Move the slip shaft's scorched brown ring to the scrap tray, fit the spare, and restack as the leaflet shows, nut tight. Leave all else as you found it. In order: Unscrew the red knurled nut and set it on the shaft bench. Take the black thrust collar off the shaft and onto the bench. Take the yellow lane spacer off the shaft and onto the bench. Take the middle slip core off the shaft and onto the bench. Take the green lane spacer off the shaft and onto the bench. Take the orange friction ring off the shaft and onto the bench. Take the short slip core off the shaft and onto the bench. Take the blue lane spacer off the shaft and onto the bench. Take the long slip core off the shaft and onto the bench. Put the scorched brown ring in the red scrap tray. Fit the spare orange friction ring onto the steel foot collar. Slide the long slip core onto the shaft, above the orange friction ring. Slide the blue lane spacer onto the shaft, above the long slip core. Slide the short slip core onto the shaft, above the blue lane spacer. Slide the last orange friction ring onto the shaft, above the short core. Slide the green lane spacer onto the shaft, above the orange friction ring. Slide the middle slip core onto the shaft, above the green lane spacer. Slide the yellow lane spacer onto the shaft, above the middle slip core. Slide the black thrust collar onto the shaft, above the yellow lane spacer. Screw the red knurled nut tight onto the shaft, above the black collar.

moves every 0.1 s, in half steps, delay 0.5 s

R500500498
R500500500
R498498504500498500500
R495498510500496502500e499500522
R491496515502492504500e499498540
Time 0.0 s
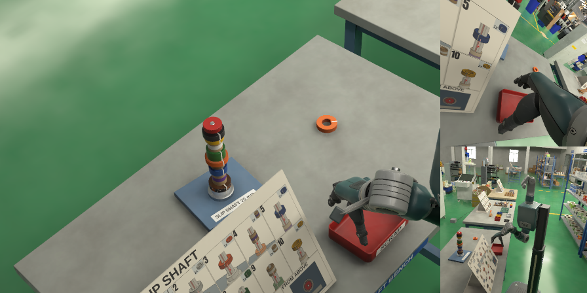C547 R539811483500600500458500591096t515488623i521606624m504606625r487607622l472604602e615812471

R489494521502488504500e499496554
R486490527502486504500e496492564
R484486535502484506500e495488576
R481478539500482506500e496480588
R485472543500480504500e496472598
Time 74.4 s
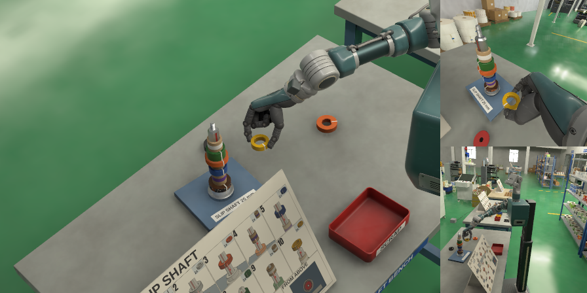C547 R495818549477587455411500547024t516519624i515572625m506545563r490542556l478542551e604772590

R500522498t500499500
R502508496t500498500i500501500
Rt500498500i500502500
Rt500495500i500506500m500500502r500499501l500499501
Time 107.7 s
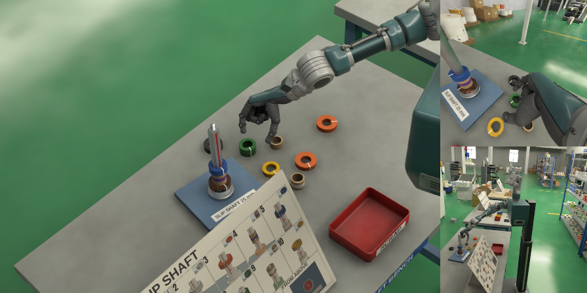C547 R490823562474586457415500552036t515512624i515582625m507544574r490540566l479539560e602767593

R492498475
hold
R502500498
hold
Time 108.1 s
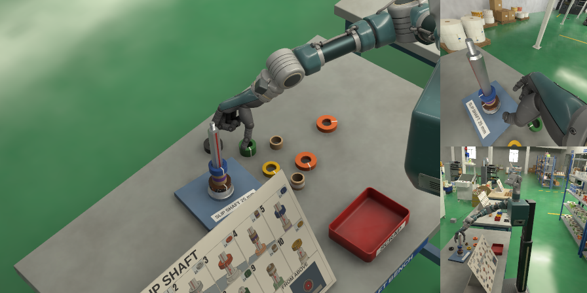C547 R475815548481587454408500538036t515512624i515582625m507544574r490540566l479539560e584767591

hold
R493506482
R488510465
R487512459
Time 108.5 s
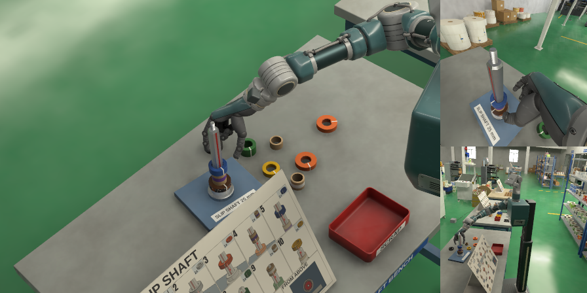C547 R472814542481587454407500538036t515512624i515582625m507544574r490540566l479539560e580769588

R486510465t500504500i500497500e479508487
R491508477t500510500i500491500
R497502488t500512500i500488500
Rt500502500i500498500
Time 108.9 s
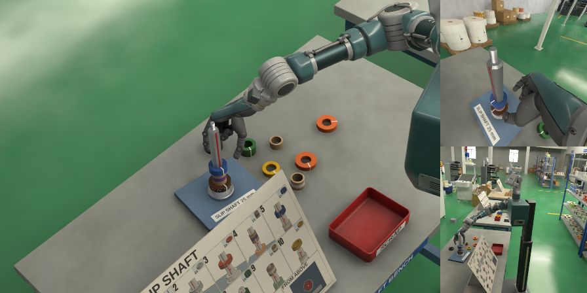C547 R472815541481587454407500538036t515512624i515582625m507544574r490540566l479539560e580770588

Rt500505499i500495499m500500499r500500498l500500499
Rt500512498i501489498m500500497r500500497l501500497
Rt501515497i502485497r500500497
Rm500500497r500500497l501501497
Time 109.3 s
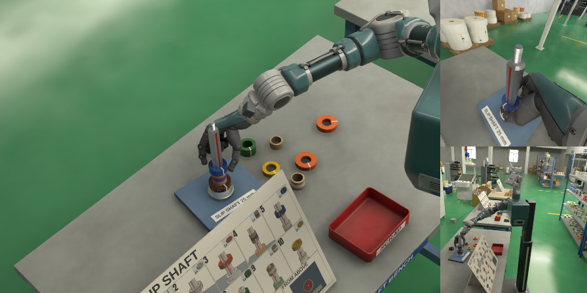C547 R469817534481587454407500538031t515516624i515579625m507544574r490540566l479539560e575773584

Rt501517497i502484497m500500497r500500497
Rm500500497r500500497l500500498
Rm500500497r500500497l500500498
hold
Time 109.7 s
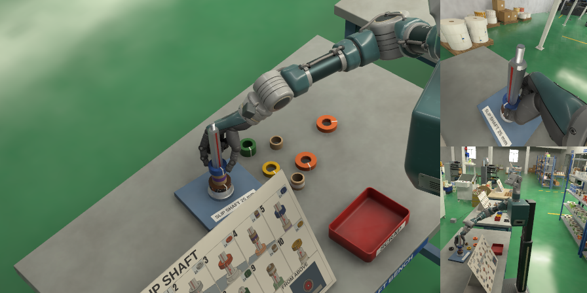C547 R469817534481587454408500538024t515519624i515574625m507544573r490540564l479539558e575773584

Rm500500497r500501497l500501498
hold
Rm500500497l500501498
hold
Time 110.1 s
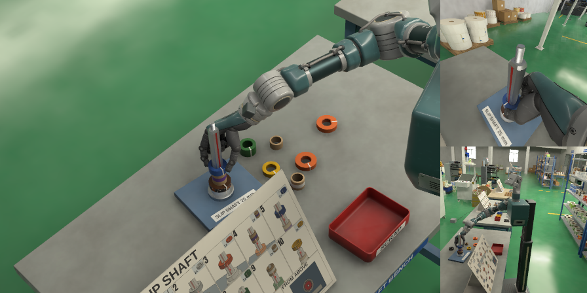C547 R469817534481587454408500538023t515520624i516573625m507544569r490540561l479540555e575773584

R500490498m500501498r500501499l500501499
R500478498
R500452498
R500426498t502517496r499501499
R500402498
R500390498e485450521
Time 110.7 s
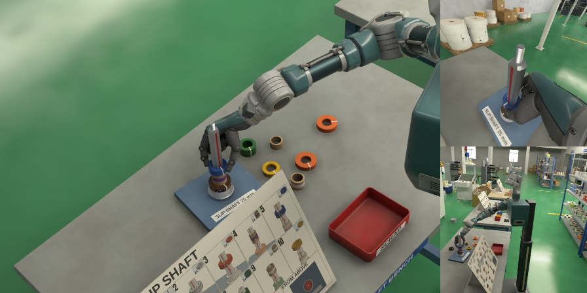C547 R469817534481587454407500538023t515520624i516573625m507544564r490541557l478541551e575773584

R500384498e481444519
R500386498e481446515
R500400498
R500422498
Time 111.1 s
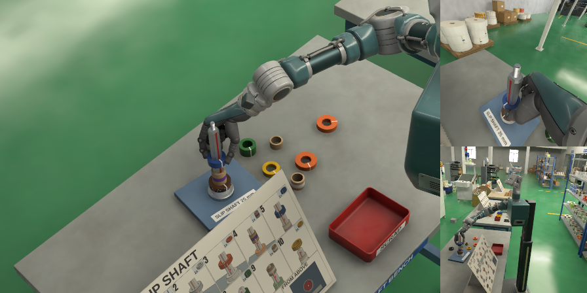C547 R469808534481587454408500538024t515520624i516573625m507545562r490542556l478542551e574769586

R500458496
R500484496
hold
hold
